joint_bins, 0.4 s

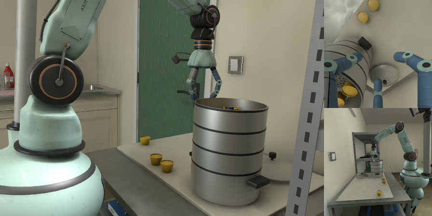R joints 1 12 104 0 58 -17, 447 -13 277, 0 -1 -100, 96 28 -1, 67, tips 0 -41 147, 36 21 147, -36 21 147. Torso joints 306. Base. Camera -121 -662 394, 53 83 -19, 85 -53 3

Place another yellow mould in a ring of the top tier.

92 141 148 123 96 182 119 128 128 128 128 127 128 128 128 128 128 128 128 128
